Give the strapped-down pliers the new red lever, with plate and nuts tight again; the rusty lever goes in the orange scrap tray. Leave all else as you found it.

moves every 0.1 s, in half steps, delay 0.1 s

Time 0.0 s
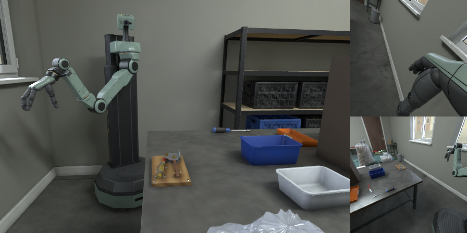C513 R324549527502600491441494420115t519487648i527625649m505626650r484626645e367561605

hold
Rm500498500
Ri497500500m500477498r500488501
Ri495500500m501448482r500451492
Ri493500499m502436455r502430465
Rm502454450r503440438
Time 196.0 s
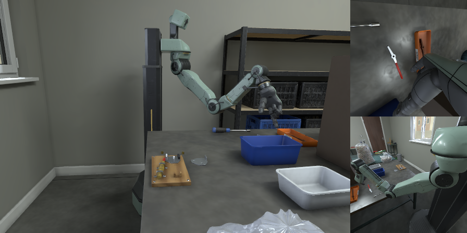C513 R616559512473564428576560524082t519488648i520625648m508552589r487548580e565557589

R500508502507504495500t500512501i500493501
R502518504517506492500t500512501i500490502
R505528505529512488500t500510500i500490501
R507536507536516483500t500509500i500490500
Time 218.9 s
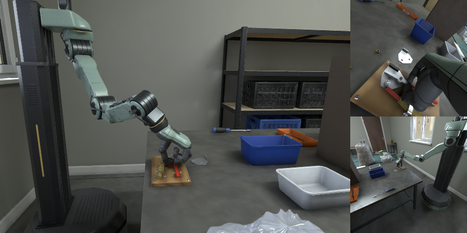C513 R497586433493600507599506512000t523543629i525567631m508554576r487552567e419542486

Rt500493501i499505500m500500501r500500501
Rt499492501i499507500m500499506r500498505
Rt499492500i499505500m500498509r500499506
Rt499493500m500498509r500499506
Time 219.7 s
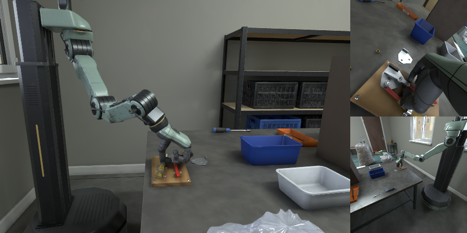C513 R497585433493600507599506512010t522534628i524574630m508552588r487549577e419542486

R509468507t500503500
R522468515500502496500t500505500
R541476525499504494500
R563488537497506492500
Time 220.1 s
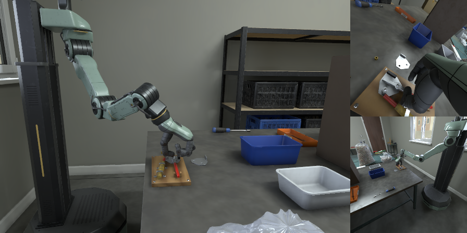C513 R501579435496600506599504511008t522536629i524574630m507552589r487548580e420542487

R578498545495508493500
R585508552495510491500
R583512550495510491500
R570516542495508491500
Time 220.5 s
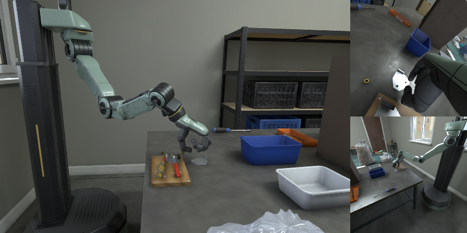C513 R516579444501600504600499506006t522538629i524574630m507552589r487548580e426543493

R552514532497506492500
R533512520497504494500
R517508510
hold
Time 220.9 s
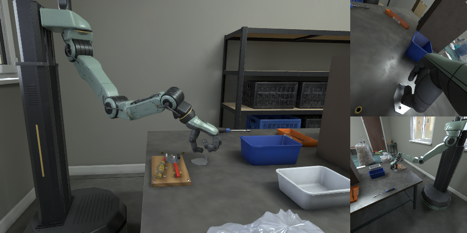C513 R528581451506600501600494501006t522538629i524574630m507552589r487548580e429544498

hold
hold
R500504500t500501500i500499500
R500508502t500499499
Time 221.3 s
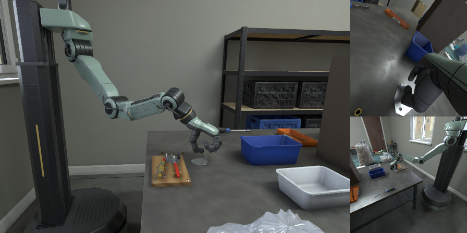C513 R529582452506600501600494501006t522538629i524574630m507552589r487548580e430544499

R498512502t501502498i501496498m500500497r500501497
R498516502t500501500i500499500m500501500r500501500
R498520502t500501500i500498500
R498522502t500504499i500496499m500500498r500500498
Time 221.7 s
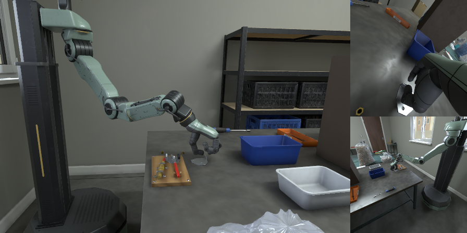C513 R529585452506600501600494501004t523539628i524572630m508552588r487549579e429545499

R500520502t500500501i500501501m500500501r500499501
R500514500i500502501
R500508500
R500504500
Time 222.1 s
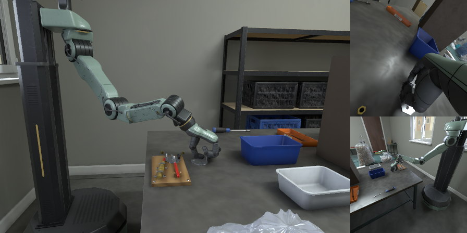C513 R529589452506600501600494501004t523540629i524573631m508552589r487548580e429546500

R500502500
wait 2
Rt500504500i500496500
Rt500505500i500495500
Rt500505500i501495500
Rt500504500i501495500
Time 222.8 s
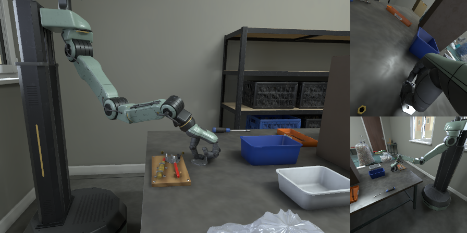C513 R529589452506600501600494501002t523541629i524571631m508552589r487548580e428546500

Ri501495500
Rt500503500i500495500
Rt500499500i500499499
Rt500503498i500496497m500500499r500500498
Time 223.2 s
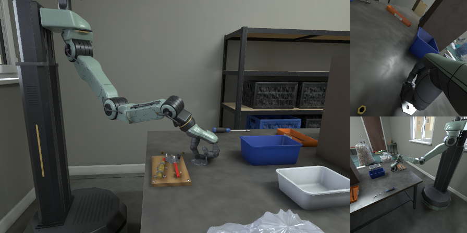C513 R529590452506600501600494501000t522546629i525566632m508552589r487548580e428546500

Rt501508495i502492494m500500496r500500496
Rt501511494i502489494
Ri502490494m500500496r500500496
Rm500500496r500500497
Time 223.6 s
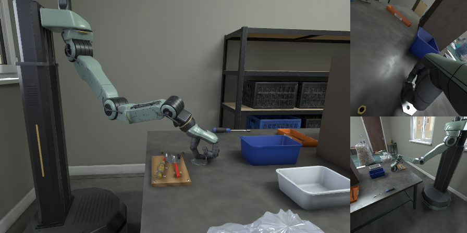C513 R529590452506600501600494501000t522546628i525565630m508553587r487548577e428546500

Rt502511494i502489494r500500497
Rm500500496r500501497
R500498500m500500496r500501497
R500496500
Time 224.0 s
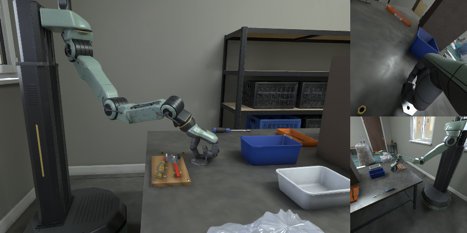C513 R529590452507600501600493501000t522546628i525564631m508553582r487548573e428546500

R496486500m500500497r500501497
R488474499m500501497r500501497
R475466497500502500500
R459458495m500501498r500501498
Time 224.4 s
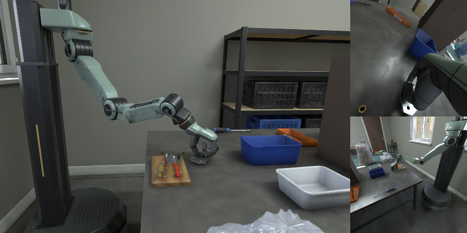C513 R528588452507600501600493501000t522546628i525564631m508553578r487550570e428546500

R441460495500502498500
R425470495500502498500
R418482492500502500500
R427492493500502502500
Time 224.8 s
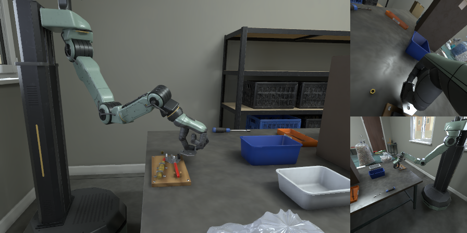C513 R515579451508600500600492499000t522546628i525564631m508554576r487551567e420553501

R443500495500502502500
R461502497
R480502498
R492502499
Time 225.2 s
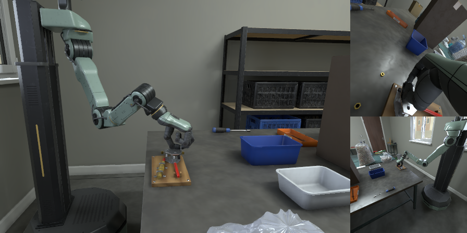C513 R503578450508600499600492497000t522546628i525564631m508554576r487551567e413558502

hold
hold
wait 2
R500500500
R502502500
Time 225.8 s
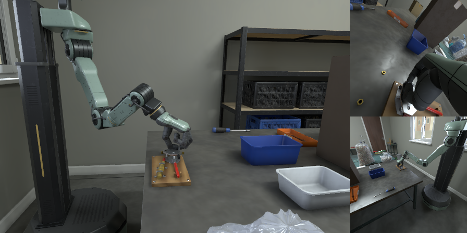C513 R501578449508600500600492498000t522546628i525564631m508554576r487551567e412558502

R502506500
R500508500
R500510500
R500510500
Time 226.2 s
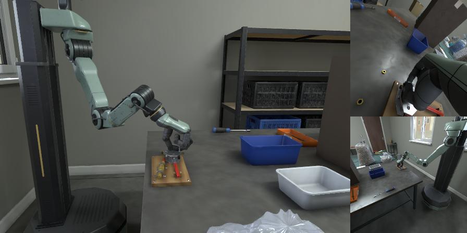C513 R502580449508600500600492498000t522546628i525564631m508554576r487551567e412558502

R500510502
R500508502
R500508500
R498506500
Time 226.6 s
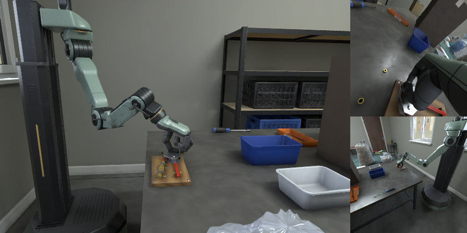C513 R502582449508600500600492498000t522546628i525564631m508554576r487551567e412559503

R498504500
R500502500
hold
hold
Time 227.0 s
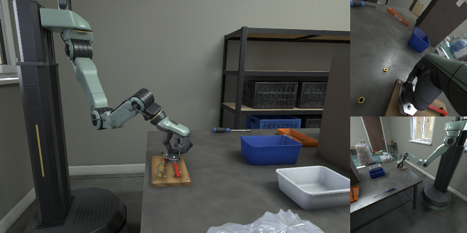C513 R502583449508600500600492498000t522546628i525564631m508554576r487551567e412559503

R500500500502500500500t501506497i501495497
Rt499500500i500499500
Rt500499500i500501500
Rt500499500
Rt500499500i500501500
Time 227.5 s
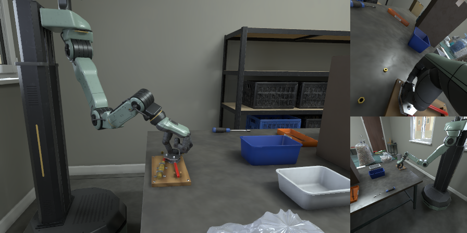C513 R502583449508600500600492498000t522545628i525565631m508554576r487551567e412559503

Rt500499500i500501500
Rt500495500i499506500m500500501r500500501
Rt501490500i499510499m500499506r500498506
Rt501489500i499508499m500498509r500497508
Rt501491501m500498509r500498508
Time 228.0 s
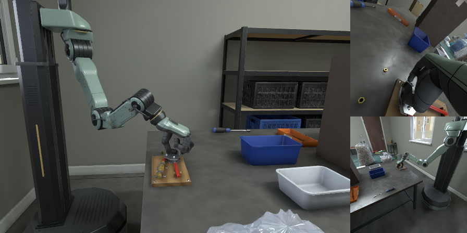C513 R502583449508600500600492498003t522540628i524571631m508553577r487550569e412559503

Rt500494501i500501500m500500507r500500506
Rt500497500m500501505r500500504
Rm500500503r500500503
Rt500500499m500500502
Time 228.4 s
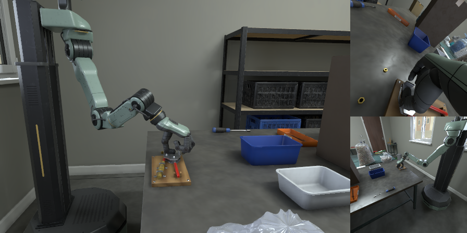C513 R502583449508600500600492498013t523532628i524575630m508552588r487548578e412559503

Rt500501500
Rt500502500
hold
Rt500502500
hold
Rt499502500
Rt499501501
hold
Rt500500501
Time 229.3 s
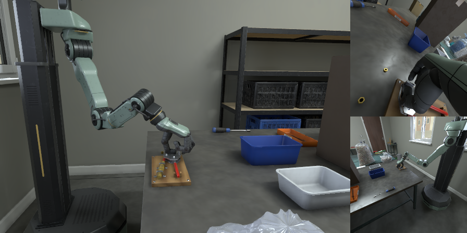C513 R502583449508600500600492498009t522536628i524575630m508552590r487548580e412559503

Rt500500501
R500498500
R500494500
R502486502
R503476508t500501500
R507480523498496502500
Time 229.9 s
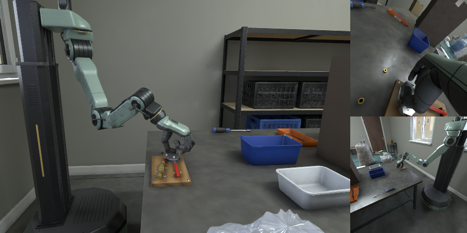C513 R502582449508600500600492498009t522536629i524575630m508552590r487548580e412559503

R512492545498492504500
R517506560501488506500t500501500
R518518568501486508500
R517522558501490508500
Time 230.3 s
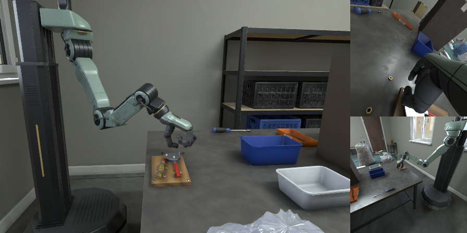C513 R504579458505600500600495503008t522537629i524575630m508552590r487548580e414559506

R511516541501494506500
R505510524500496504500
hold
hold
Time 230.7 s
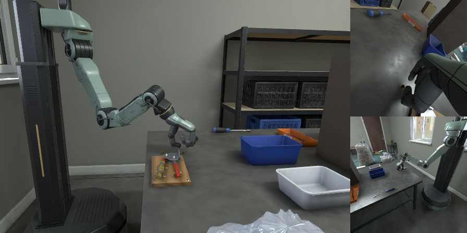C513 R506583468500600500600500509007t522537629i524575630m508552590r487548580e416560510

hold
R500504500
R500508500
R500514500500502500500
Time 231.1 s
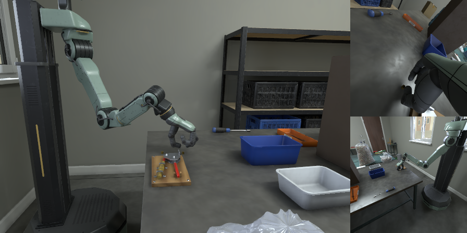C513 R506583468500600501600500509007t522537629i524575630m508552590r487548580e416560510

R500518500500504500500
R500522502500504500500
R500522502
R500520500500502500500
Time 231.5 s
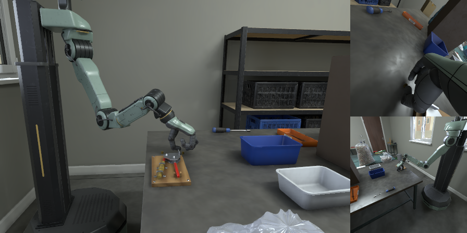C513 R506587468500600501600500507007t522537629i524575630m508552590r487548580e414562511

R500514500
R500508500
R500506500
hold
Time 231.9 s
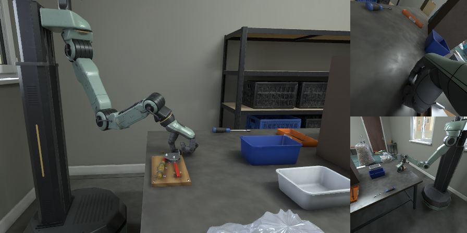C513 R507590468500600501600500506007t522537629i524575630m508552590r487548580e414562512

Rt500499500
hold
Ri499501501
Rt500501500i499499501
Rt500504500i500496501
hold
Rt500504500i500495500
Ri500495500
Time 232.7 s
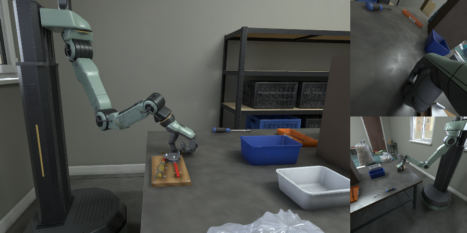C513 R507591468500600501600499506005t522539629i524573630m508552590r487548580e414562512

Rt500502500i500495500
Rt500503500i500496501
Rt500500499i500499500
Rt501502498i501498498m500500498r500500498
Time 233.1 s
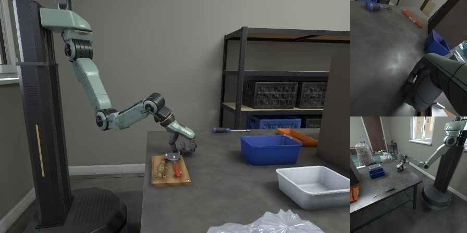C513 R507591468500600501600500506000t522542629i524568631m508552590r487548580e414562512

R498504500t501503498i501497498m500500496r500500496
hold
Rt500504499i500497499m500500496r500500496
Rm500500496r500500497
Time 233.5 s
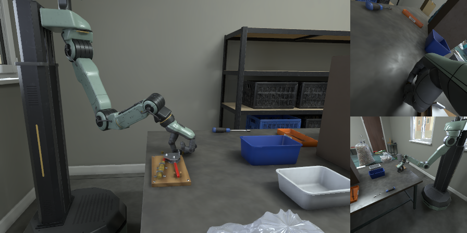C513 R507591468500600501600500506000t523542628i525568630m508552586r487548576e413563512

Rm500500496r500500497
Ri501496499m500500496r500501497
R500500500
R500496500m500500496r500501497
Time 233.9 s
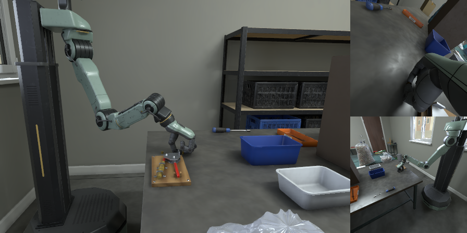C513 R506591468500600501600500506000t522543628i525568630m508552582r487548573e413563512

R500488498
R499478494500498500500m500501497r500501497
R496464486500494500500
R491454475500490500500
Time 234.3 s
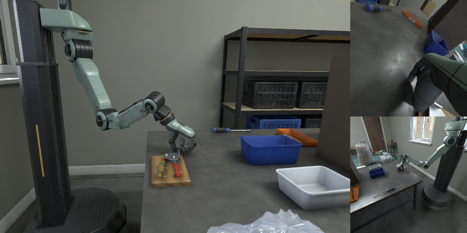C513 R506589468500600501600500506000t522543628i525567630m508552578r487550570e414562511

R485454456500484500500m500501499r500502499
R478462438500478500500
R475474425500472500500
R472488419500470500500
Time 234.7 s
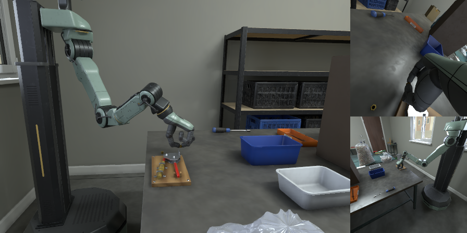C513 R503579458500600500598500518000t522543628i525567630m508554576r487552567e417556502

R473500427500474500500
R479506442500480500500
R487508461500486500500
R491508479500492500500
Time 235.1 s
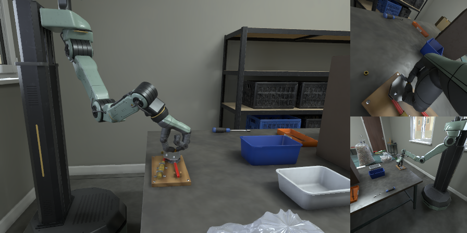C513 R498578443500600501593499538000t522543628i525567630m508554576r487552567e418545489

R497506492
R500502498498500500500
R500500500
hold
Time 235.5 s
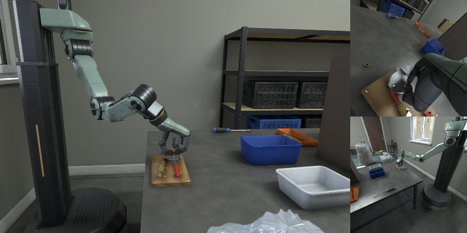C513 R497580440500600501591499541000t522543628i525567630m508554576r487552567e418543487

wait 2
R500502502
R500504502
R502504500
R502506500
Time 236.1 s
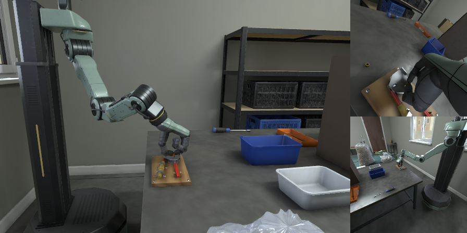C513 R497580440500600500591500541000t522543628i525567630m508554576r487552567e418544487

R502506500498498500500
R500506502
R500506500
hold
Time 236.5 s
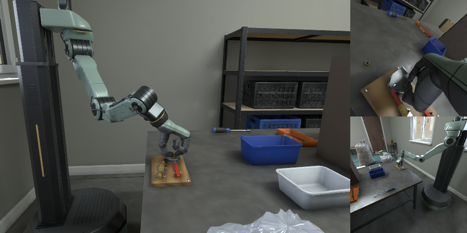C513 R497582440500600500591500542000t522543628i525567630m508554576r487552567e418544487

R500502500
hold
hold
R500502500504502503500t502506498i501495497
R500504500507504509500i501494497
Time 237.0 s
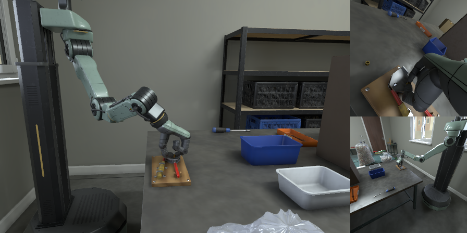C513 R497582440500600500591500542000t522543628i525567630m508554576r487552567e418544487

R500504500509506511500
R498506500507508511500t501507497i500493497
R498506500503526508500
R498504500499546506500
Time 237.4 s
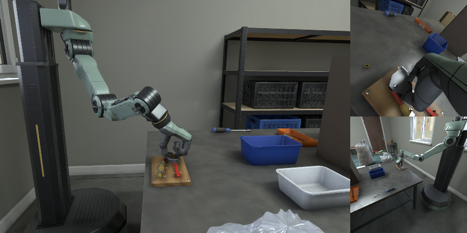C513 R497582440492600506593505535000t523543628i525567630m508554576r487552567e421540485

R498502500495564505500i501494497
R496504500493576505500
R496504500493580505500
R498504500493580507500
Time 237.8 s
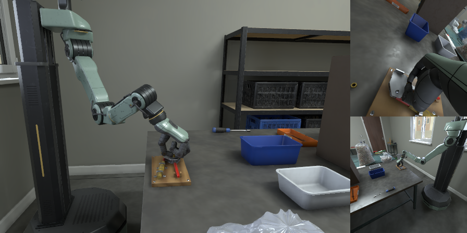C513 R496582440492599507599508493000t523543628i525567630m508554576r487552567e416551494

R498502500493580507500
R498502500493582505500
R498502502493582505500
R498502502493580507500
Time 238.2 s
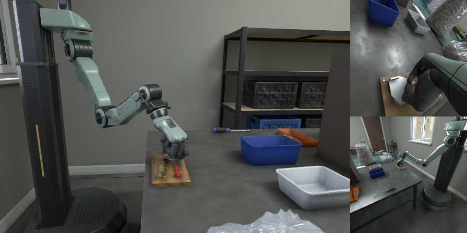C513 R496583440493599507571511431000t522543628i525567630m508554576r487552567e416557504

R498502502493580507500
R498502502491580507500
R498502502493578507500
R500502502495568507500
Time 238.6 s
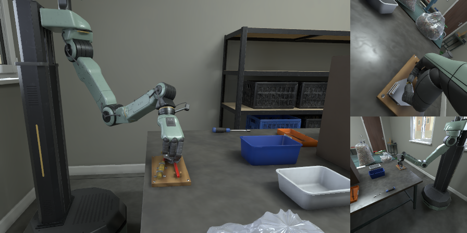C513 R495582440493599507526509404000t522543628i525567630m508554576r487552567e423556510

R500502502495554507500
R500502500497530504500
hold
hold
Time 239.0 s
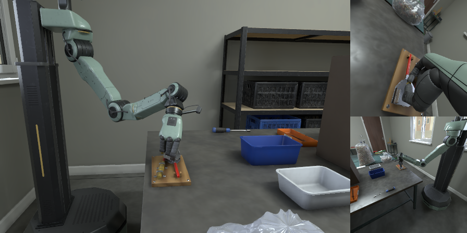C513 R495583441492599507486506401000t522543628i525567630m508554576r487552567e430551510

R500502500500498500500t501505498i501496498
R500502500500492500500t500501500i500499500
R500502498502474500500t500499500i500501500
R500502498504454498500
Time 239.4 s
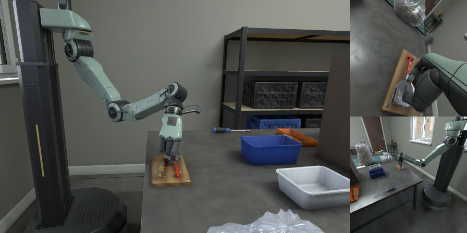C513 R495582441492599506491506401000t522542628i525567630m508554576r487552567e430551511

R500502498505436495500t500499500i500501500
R500502498507424495500t500499500i500501500
R500502498507420493500t500497500i500503500
R502502498507420493500
